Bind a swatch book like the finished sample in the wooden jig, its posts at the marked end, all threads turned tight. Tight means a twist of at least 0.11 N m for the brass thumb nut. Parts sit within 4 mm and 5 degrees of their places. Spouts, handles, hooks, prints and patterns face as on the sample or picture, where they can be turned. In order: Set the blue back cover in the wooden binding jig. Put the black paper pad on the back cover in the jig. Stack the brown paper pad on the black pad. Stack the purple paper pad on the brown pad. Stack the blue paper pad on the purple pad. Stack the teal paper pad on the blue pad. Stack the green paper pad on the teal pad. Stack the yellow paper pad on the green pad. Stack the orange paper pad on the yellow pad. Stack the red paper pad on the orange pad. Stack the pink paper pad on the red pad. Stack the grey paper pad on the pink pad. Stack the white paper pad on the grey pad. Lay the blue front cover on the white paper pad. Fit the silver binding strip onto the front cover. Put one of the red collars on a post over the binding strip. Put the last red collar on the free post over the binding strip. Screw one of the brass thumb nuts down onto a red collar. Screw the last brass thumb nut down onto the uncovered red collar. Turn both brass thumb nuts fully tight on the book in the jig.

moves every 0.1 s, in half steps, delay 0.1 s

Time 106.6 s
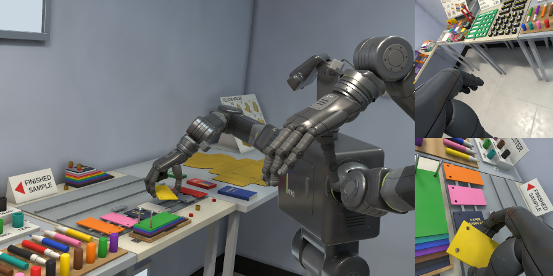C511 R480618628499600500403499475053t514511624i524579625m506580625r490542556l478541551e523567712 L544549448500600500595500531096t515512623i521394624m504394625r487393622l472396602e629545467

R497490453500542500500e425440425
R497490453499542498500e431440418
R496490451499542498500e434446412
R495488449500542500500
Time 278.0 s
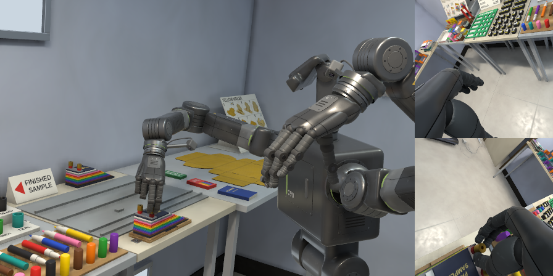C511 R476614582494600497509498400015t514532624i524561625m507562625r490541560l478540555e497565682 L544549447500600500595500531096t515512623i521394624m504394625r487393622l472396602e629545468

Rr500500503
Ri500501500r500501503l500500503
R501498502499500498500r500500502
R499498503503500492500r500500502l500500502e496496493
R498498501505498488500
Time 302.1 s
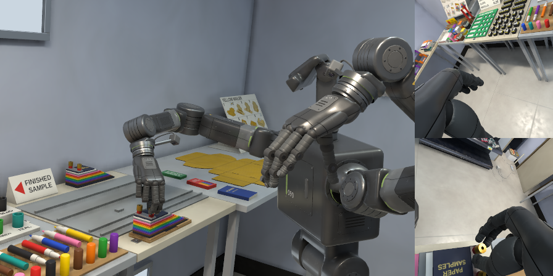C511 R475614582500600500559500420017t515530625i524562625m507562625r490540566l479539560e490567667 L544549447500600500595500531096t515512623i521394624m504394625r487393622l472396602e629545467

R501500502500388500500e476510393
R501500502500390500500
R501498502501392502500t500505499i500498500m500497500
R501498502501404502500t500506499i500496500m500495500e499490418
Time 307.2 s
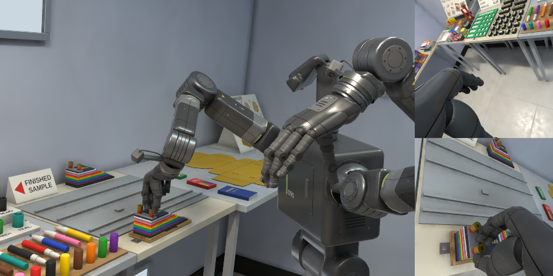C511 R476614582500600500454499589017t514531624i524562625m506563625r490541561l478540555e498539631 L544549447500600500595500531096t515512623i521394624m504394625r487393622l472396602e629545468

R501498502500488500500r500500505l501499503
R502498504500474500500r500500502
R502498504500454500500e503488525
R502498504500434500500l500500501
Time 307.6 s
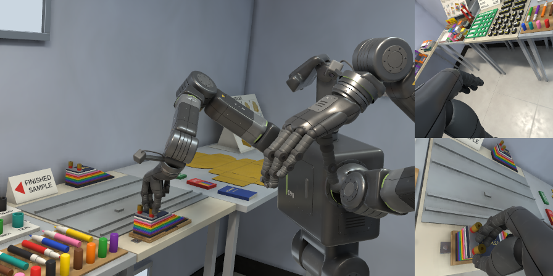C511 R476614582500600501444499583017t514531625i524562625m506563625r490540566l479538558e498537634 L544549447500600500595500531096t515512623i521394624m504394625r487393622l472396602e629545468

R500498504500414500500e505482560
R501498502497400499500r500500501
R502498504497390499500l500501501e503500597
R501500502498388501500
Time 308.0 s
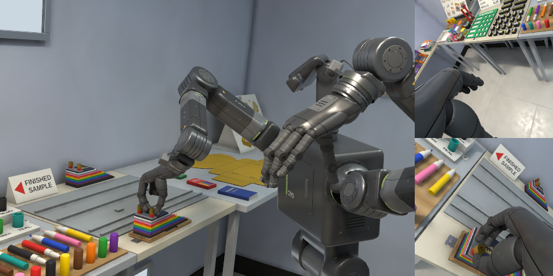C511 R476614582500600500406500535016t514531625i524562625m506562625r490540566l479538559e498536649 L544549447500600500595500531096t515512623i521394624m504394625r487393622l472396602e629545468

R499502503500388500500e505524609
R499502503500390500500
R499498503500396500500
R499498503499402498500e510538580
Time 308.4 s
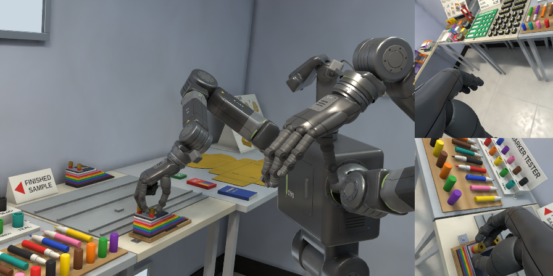C511 R476614582500600501409500459017t514531625i524562625m506563625r490540566l479539559e500542670 L544549447500600500595500531096t515512623i521394624m504394625r487393622l472396602e629545468

R499498503497410499500
R499498503497420499500
R498498501498424501500
R498498501500424500500
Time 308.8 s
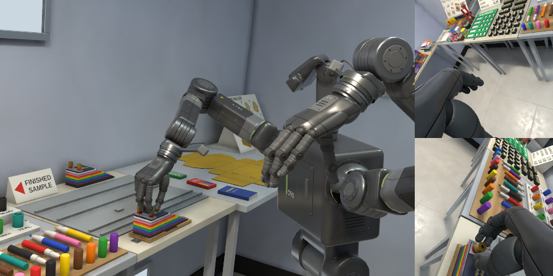C511 R476614582500600500449500414017t514531625i524562625m506563625r490540566l479539559e500549680 L544549447500600500595500531096t515512623i521394624m504394625r487393622l472396602e629545468

R499500503500424500500
R499500503499422498500
R499500503500416500500
R499498503498408501500
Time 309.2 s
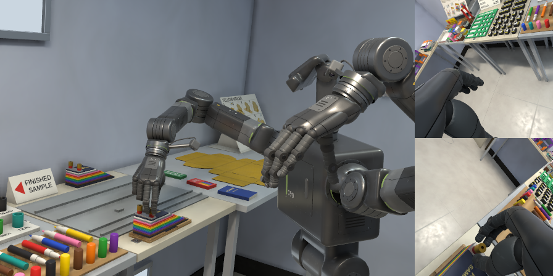C511 R476614582501600500499500400017t514531625i524562625m506563625r490540566l479539559e496560679 L544549447500600500595500531096t515512623i521394624m504394625r487393622l472396602e629545468

R501498502498400501500e467540443
R501498502500392500500
R500498500500388500500e466520405
R500500500500388500500
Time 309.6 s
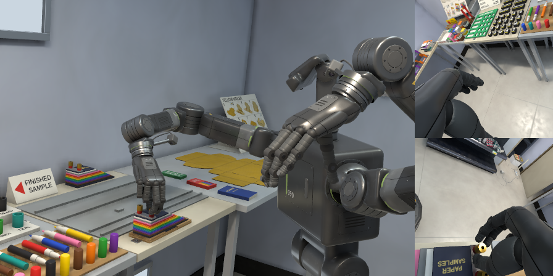C511 R476614582500600500564500424017t514531625i524562625m506563625r490540566l479539559e490567665 L544549448500600500595500531096t515512623i521394624m504394625r487393622l472396602e629545468

R500500500500388500500e481506393
R501498502500388500500
R502498504501394502500t501506500i500495500m500495500e494496402
R502500504501408502500e499486418
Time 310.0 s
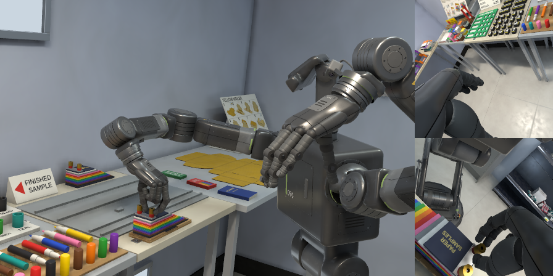C511 R476614582501600499600499491017t514531625i524562625m506563625r490540566l479539559e487568645 L544549447500600500595500531096t515512623i521394624m504394625r487393622l472396602e629545468

R499498503501426502500t500506500i500495500m500495500
R499498503501446502500t500500499i500495500m500495500e506480457
R502500504502470504500t499504499i500499500m500499500
R502498504502502504500t500509498i499498499m500498499r500500499
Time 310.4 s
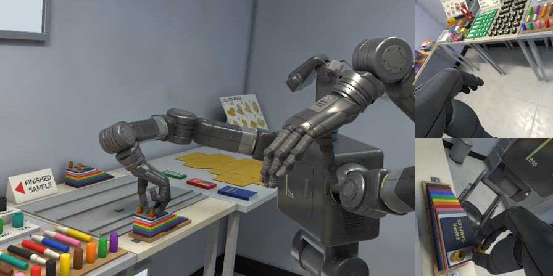C511 R476614582501600500593499537010t516533625i524557626m506558626r490540566l479539559e488565636 L544549447500600500595500531096t515512623i521394624m504394625r487393622l472396602e629545468

R500498504501532502500t500514496i499497498m500497498r500500497l501500497
R500498504500556500500t500512496e498498537
R502498504500576500500t501512496r500500497
R502498504501596502500t502512496i499496498m499494497r500500497l501500498e502492577
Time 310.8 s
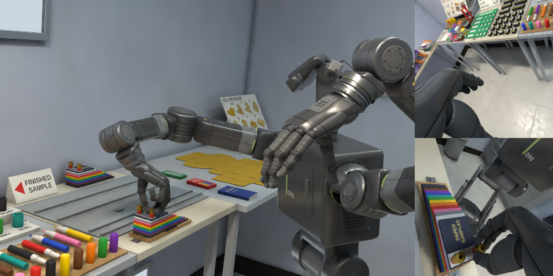C511 R475614582501600500599499513008t515535625i524557625m507559626r490540564l479539557e487565643 L544549447500600500595500531096t515512623i521394624m504394625r487393622l472396602e629545468

R502498504500608500500t502513496i498495498r500500497l500500498
R502498504500612500500r500500497l500500498e514492605
R502498504498612501500i499495499r500500497l500500498
R502498504498612501500l500501498e530478601
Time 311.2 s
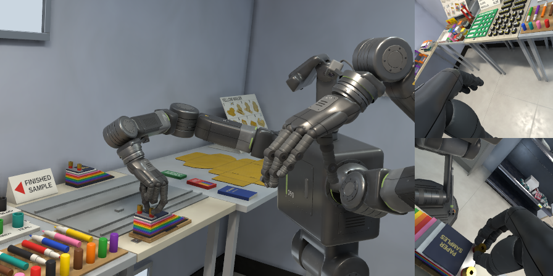C511 R476615582500600501582500443007t515535625i523557625m506558625r490540561l479539555e490564663 L544549448500600500595500531096t515512623i521394624m504394625r487393622l472396602e629545468

R502498504498612501500r500501497l500501498
R502498504500610500500e541454574
R501498502498604501500
R501498502498592501500r499501499l500501499
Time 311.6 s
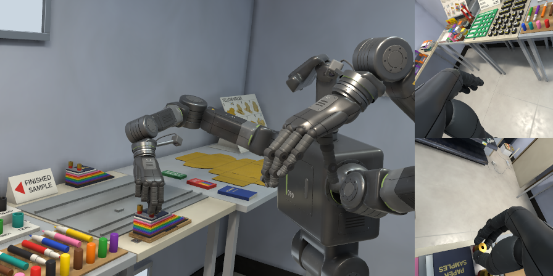C511 R476614582501600501519501402007t515536624i524557625m506558625r491541558l479540552e497555677 L544549447500600500595500531096t515512623i521394624m504394625r487393622l472396602e629545467

R501498502498580501500e534426510
R501498502498574501500
R501498502500570500500r500501499l500501499
R501498502500568500500e517448476
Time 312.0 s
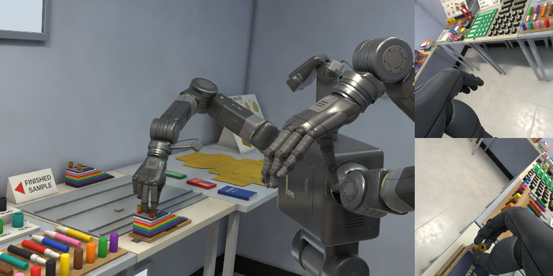C511 R476615582500600500465500407007t516536624i524557625m506558625r490541557l478541552e503540676 L544549447500600500595500531096t515512623i521394624m504394625r487393622l472396602e629545468

R501498502500568500500e498488483
R499498503500578500500e481520485
R499498503500590500500e477512462
R498498501500600500500
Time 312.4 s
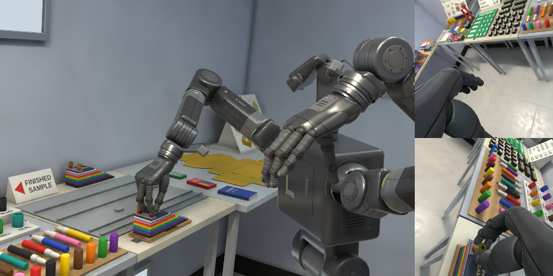C511 R476615582500600500424500435007t516536624i524557625m506558625r490542556l478542551e501540672 L544549448500600500595500531096t515512623i521394624m504394625r487393622l472396602e629545468

R500498500500608500500t501511497i498494498r500501499
R500498500500612500500e493464387
R499498503501612502500
R499498503501612502500
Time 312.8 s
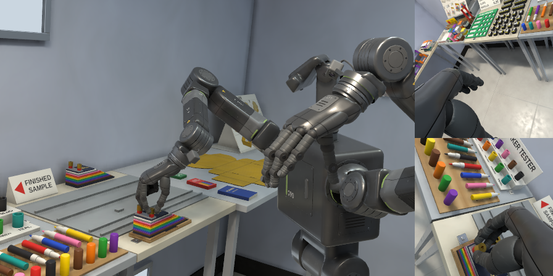C511 R476614582500600500400500504007t516536625i524557625m506558625r490543556l478542551e499534652 L544549447500600500595500531096t515512623i521394624m504394625r487393622l472396602e629545468

R499498503500612500500e499500398
R500498504500604500500
R502498504500592500500
R502498504500570500500
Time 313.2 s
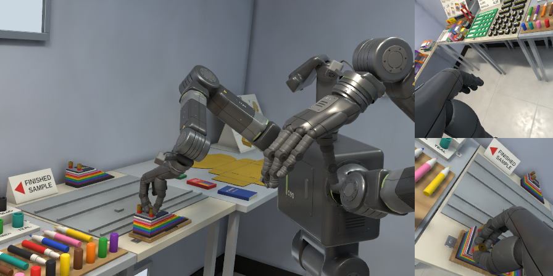C511 R476614582499600500430500571007t516536625i524557625m506558625r490543556l478542551e499536635 L544549447500600500595500531096t515512623i521394624m504394625r487393622l472396602e629545468

R502498504500550500500t500511496e500508464
R502498504500528500500t500505498i499497499m500498499
R502498504500512500500t500499500i500501500m500501500
hold
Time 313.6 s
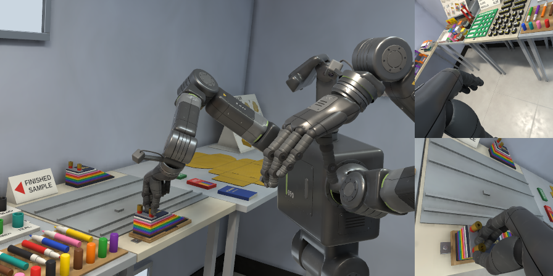C511 R476615582499600500455500589008t516535625i523558625m506558625r490543556l478542551e499537631 L544549447500600500595500531096t515512623i521394624m504394625r487393622l472396602e629545468

Rt500499500i500502500m500502500
R501498502500500500500t500499500i500502500m500503500
Rt500497500i500504500m500504500
Rt500496500i500504500m500502500
Ri500503500m500501500r500500501l500500501
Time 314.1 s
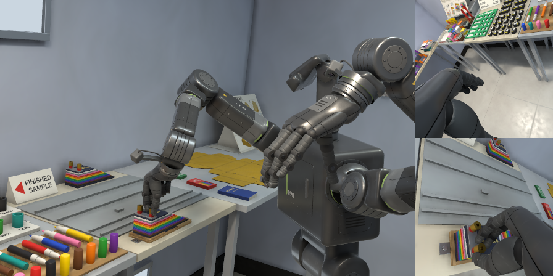C511 R476615582500600500456500590015t516532625i524561626m506562625r490543556l478542551e499537630 L544549447500600500595500531096t515512623i521394624m504394625r487393622l472396602e629545468

Rt499499500i500501500r500498504l500498504
Rr500497505l500499503
Rm500501501r500498506l500499504
hold
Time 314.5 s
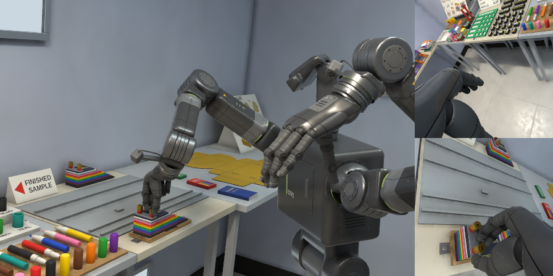C511 R476615582500600500456500590018t515530625i524563626m506562625r490540560l478541554e499537630 L544549447500600500595500531096t515512623i521394624m504394625r487393622l472396602e629545468

Rt500501499m501501500l501498504
Rr500500502
Rr500500502l501499503
R502498504500496500500r500500502
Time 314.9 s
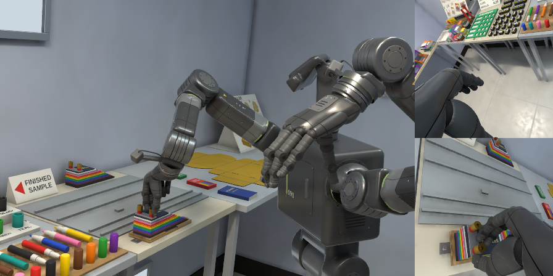C511 R476615582500600500456500590017t515531624i524563626m507563625r490540563l479539558e499537630 L544549447500600500595500531096t515512623i521394624m504394625r487393622l472396602e629545468

R502498504500486500500r500500502
R499498503500470500500l500500501
R499498503500448500500
R502498504500428500500e504484545
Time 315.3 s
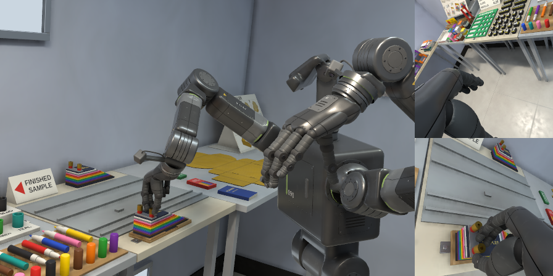C511 R476615582500600500443499582017t515531624i524563626m507563625r490540566l479539559e499536634 L544549447500600500595500531096t515512623i521394624m504394625r487393622l472396602e629545468

R502498504500408500500
R502498504500394500500
R502498504497386499500e502502604
R501498502497386499500m500501501
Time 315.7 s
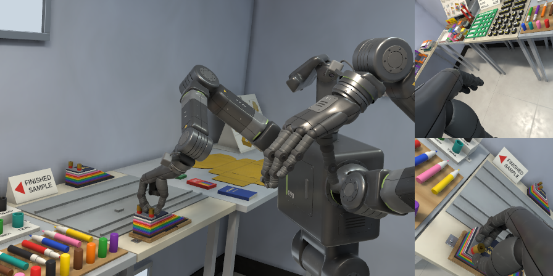C511 R476614582500600501405499530016t515531624i524563626m506561624r490540566l479539560e499535650 L544549448500600500595500531096t515512623i521394624m504394625r487393622l472396602e629545468

R499500503499386498500m500502501e506526615
R499502503500388500500
R499500503498398501500e509538591
R499498503498406501500
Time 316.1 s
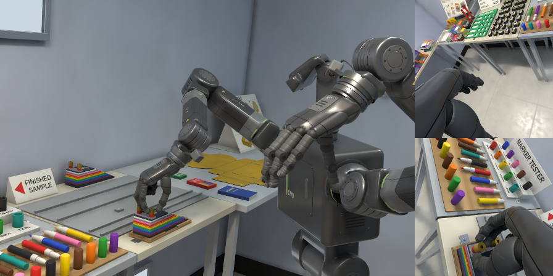C511 R476615582500600501412500453017t515531624i524563626m506563625r490540566l479539560e500541671 L544549447500600500595500531096t515512623i521394624m504394625r487393622l472396602e629545468

R499498503497414499500
R498498501499420498500
R496498502500426500500
R497498504498426501500
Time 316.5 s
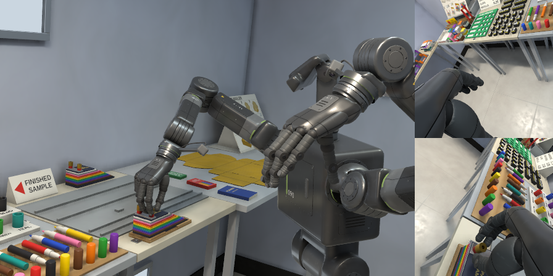C511 R476614582500600500453500412017t515531624i524563626m506563625r490540566l479539560e501548679 L544549447500600500595500531096t515512623i521394624m504394625r487393622l472396602e629545468

R500500504498424501500
R499500503500420500500
R499500503500412500500
R500500500500402500500
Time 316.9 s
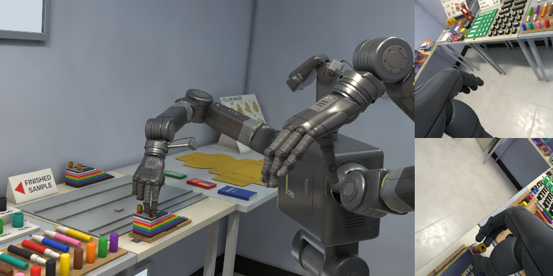C511 R476614582500600500504500400017t515531624i524563626m506563625r490540566l479539560e496560678 L544549448500600500595500531096t515512623i521394624m504394625r487393622l472396602e629545468

R501498502500394500500e465538433
R500498500500388500500
R500498500498386501500e469516401
R501500502500384500500
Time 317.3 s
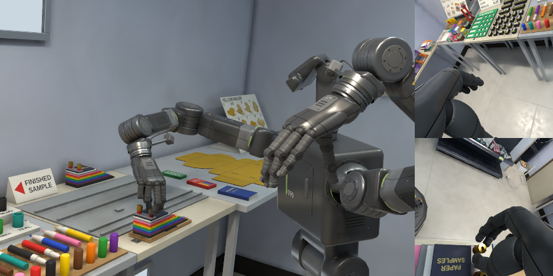C511 R475614582500600500570500429017t515531624i524563626m506563625r490540566l479539560e489567663 L544549447500600500595500531096t515512623i521394624m504394625r487393622l472396602e629545468

R501498502500384500500e484504390
R501500502500386500500
R501498502501390502500t500504500i500494500m500495500e498490401
R501498502501404502500e504482422
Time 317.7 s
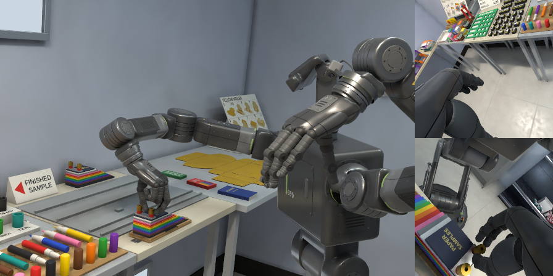C511 R476615582501600499600499501017t515531624i524563626m506563625r490540566l479539560e487568642 L544549447500600500595500531096t515512623i521394624m504394625r487393622l472396602e629545468

R500496504502422504500i500494500m500495500e508470445
R500498504502444504500t499498500i500494500m500495500e509466460
R500498504501470502500i500499500m500495500e509468478
R502498504501502502500t500504499i499498499m500498499
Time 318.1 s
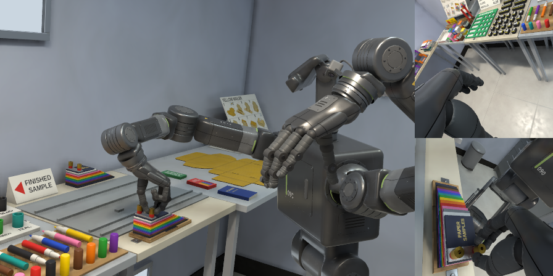C511 R476614582501600500588499548010t515532624i524557626m506557626r490540566l479539560e489562634 L544549447500600500595500531096t515512623i521394624m504394625r487393622l472396602e629545468

R499498503501534502500t501510498i499496498m500498498r500500498l500500498
R497500504501560502500t501512497i499495498m500497497r500500497l501500497
R499500503500580500500t501509497e497500553
R502498504500600500500t502509497i499494498m499494497r500500497l501501497
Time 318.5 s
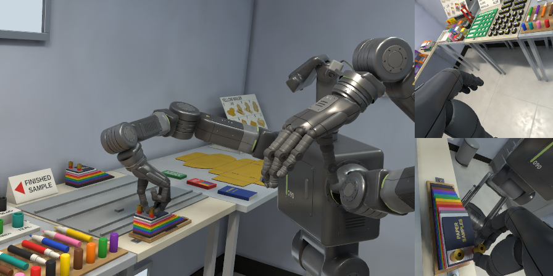C511 R475615582500600500597500523008t514534624i524556626m507557625r490540564l479539558e488562640 L544549447500600500595500531096t515512623i521394624m504394625r487393622l472396602e629545468

R502498504500614500500t502510497m499493497r500500497e505490596
R500498504500618500500i498494498l500500498
R500498504498620501500m500494498r500500497l500500498e522482612
R502498504498618501500l500500498
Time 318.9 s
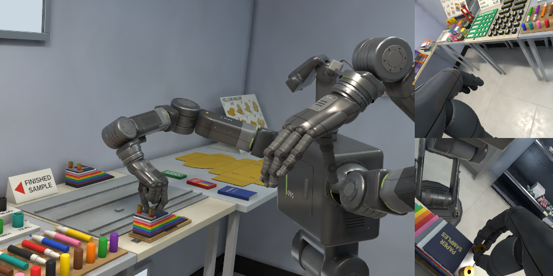C511 R475615582500600501586500449007t515534624i524556625m506557625r490540561l479540555e490560660 L544549447500600500595500531096t515512623i521394624m504394625r487393622l472396602e629545468

R502498504498618501500e539464597
R502498504498616501500r500501498l500501498
R502498504498610501500e547430555
R502498504498598501500
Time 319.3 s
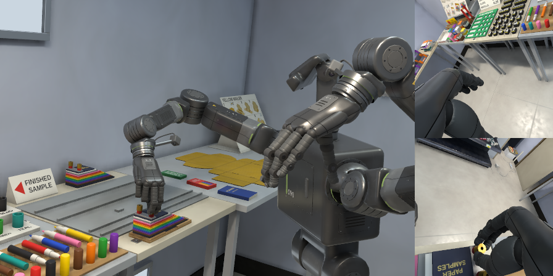C511 R475615582500600501523501403007t515534624i523556626m506557625r490541558l479540553e498550675 L544549447500600500595500531096t515512623i521394624m504394625r487393622l472396602e629545467

R502498504498588501500i499493497r499501499l500501499e548396489
R504498503498576501500
R502498504498564501500
R503498505500552500500i499494498r500501499e543418443
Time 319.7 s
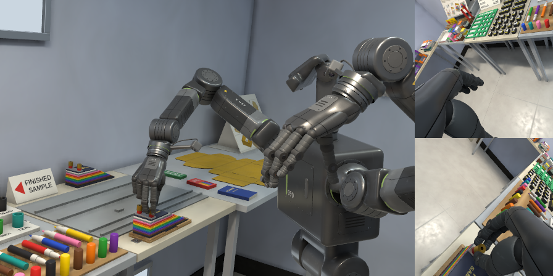C511 R476615582500600500465500406007t515534624i524556625m506557625r490542557l478541551e507530670 L544549447500600500595500531096t515512623i521394624m504394625r487393622l472396602e629545468

R503498505502548499500e527452460
R502498504500546500500e514476475
R502500504500552500500e502490481
R502500504501566502500e486510489
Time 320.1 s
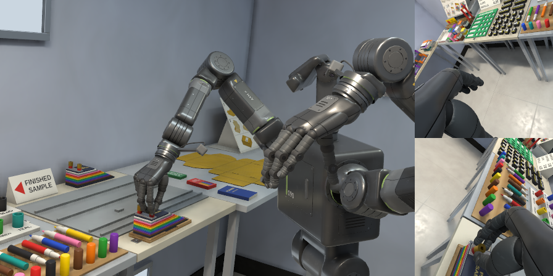C511 R476615582500600500436500423007t515535624i524556625m506557625r490542556l478542551e511523664 L544549447500600500595500531096t515512623i521394624m504394625r487393622l472396602e629545468

R501498502501578502500e471528486
R501498502500590500500e460540473
R501498502500604500500e456538446
R501498502500614500500
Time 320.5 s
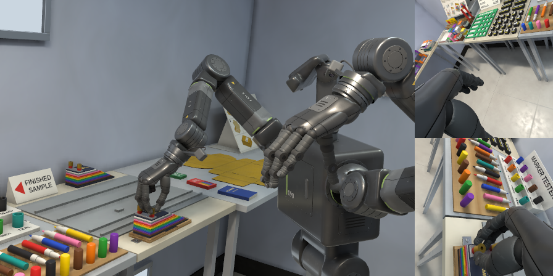C511 R476615582500600500405500469007t515535624i524556625m506557626r490542556l478542551e504529658 L544549447500600500595500531096t515512623i521394624m504394625r487393622l472396602e629545468

R501498502500618500500
R501498502501618502500
R501498502501620502500e484526405
R502498504500610500500t505510497m499492496r500501500e471554432
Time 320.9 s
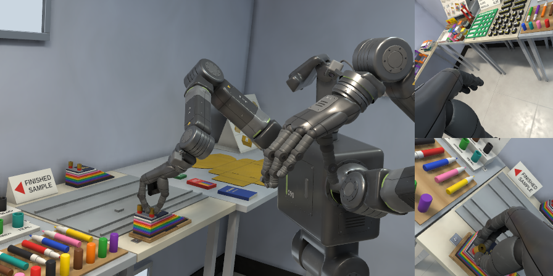C511 R476615582499600500412499548007t512534624i524555625m506558626r490542556l478542551e501531638 L544549447500600500595500531096t515512623i521394624m504394625r487393622l472396602e629545468

R500500504500598500500t506509498i498496498m499492496
R500498504502576499500
R502498504502554499500t506508498i499497499m500494497e500510464
R504498503500534500500t503504499i500499500m500497499
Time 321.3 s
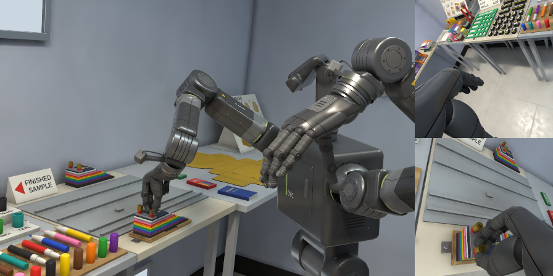C511 R475615582500600501457499590006t512534624i523554624m506557625r490543556l478542551e498538630 L544549447500600500595500531096t515512623i521394624m504394625r487393622l472396602e629545468

Rt500501500i501500500m500499500
Rt500499500i500501500m500501500
Rt500498500i500502500
Rt501498500i500503500m500502500
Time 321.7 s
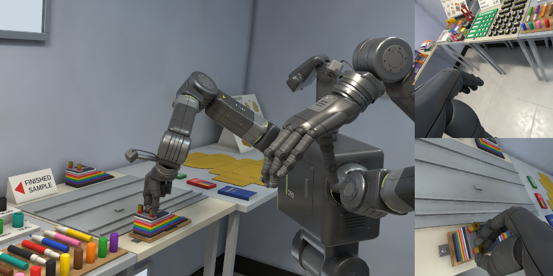C511 R476615582500600501467499594009t512533624i524555625m506559626r490543556l478542551e498538629 L544549447500600500595500531096t515512623i521394624m504394625r487393622l472396602e629545468

Rt501497500i500503500m500502500
Rt501498500
Rt500500499i499501500
Rt500501500
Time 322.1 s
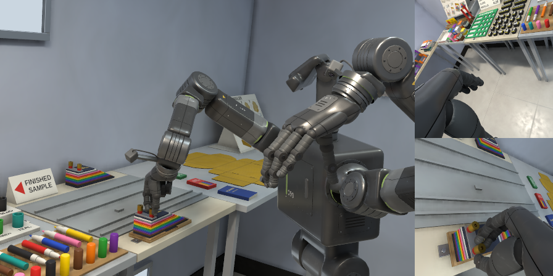C511 R476615582500600501467499594014t513531623i524559625m506561626r490543556l478542551e498538629 L544549447500600500595500531096t515512623i521394624m504394625r487393622l472396602e629545468

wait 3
Ri500500499
Lt517491502i501493497m500497500
Ri500499499 Lt548461497i502480490m500484497r499493498l499498499
Lt560431479i504471482m500471491r498479491l496494496
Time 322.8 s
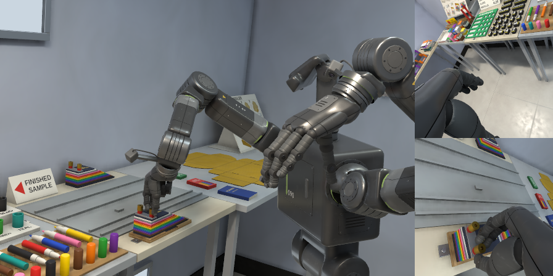C511 R476615582500600500466499594014t513532624i524559624m506561626r490543556l478542551e498538629 L544549447500600500595500531096t533503625i522389622m504389625r487392621l472395602e629545468

Ri500499500 Lt540411459i505468475m500462481r496474486l492487490
Lt501418454i504479481m500469480r496472481l490486487
Lt483447468m500484488l492487487
Lt480474484i500497497r499494495l496495495
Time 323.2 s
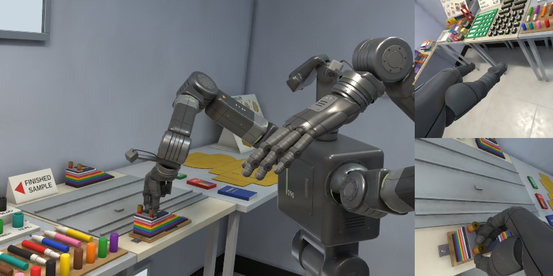C511 R476615582500600500466499594013t513532624i524559624m506561626r490543556l478542551e498538629 L544549447500600500595500531035t569405578i526360602m504350605r483360603l462382592e629545468

Lt490495499i497507507m500507506r500503502l498497497
Ri500499501 Lt495512509i491538524m500542520r501522514l500507505
Lt490527514i491571527m500589505r504571513l505541516
Lt478540510i495580516m502595468r506594478l514574498
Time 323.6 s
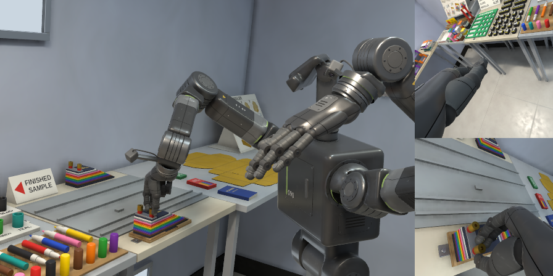C511 R476615582500600500466499594013t513532624i524559625m506561626r490543556l478542551e498538629 L544549447500600500595500531001t555409585i518393624m503392624r484385617l462390598e629545468

Lt467546496i498554503m503564451r506575452l515571469
Ri500499499 Lt475533493r503533453l506542458
Li500509498l504510470
Ri500499499 Lt493507498i501505498m500501496r500501493l504501490
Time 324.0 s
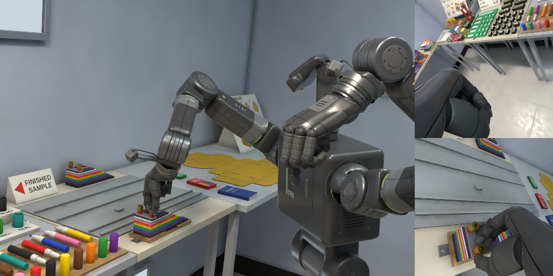C511 R476615582500600500466499594013t513532624i524558625m506561626r490543556l478542551e498538629 L544549447500600500595500531000t525453582i516447626m506456576r490460570l476461565e629545468

Lt496503499i501505499r500500496l502500495
L503502501t498502499l501500497
L503512496501498502500
L505528491503496501500
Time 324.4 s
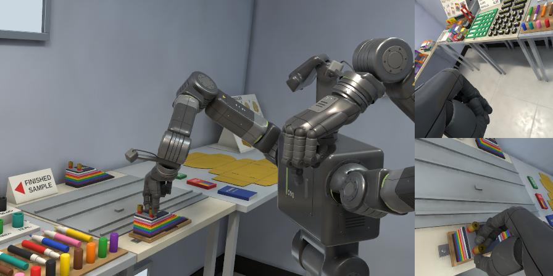C511 R476615582500600500466500594013t513532624i524558625m506561626r490543556l478542551e498538629 L544550447500600500595500531000t521456581i517452625m506456575r490460566l478461560e629546467

L503544487505494502500
L499560489508492503500e510556484
L490576494509492505500e507564483
Re504494496 L479586502509496505500e499574480
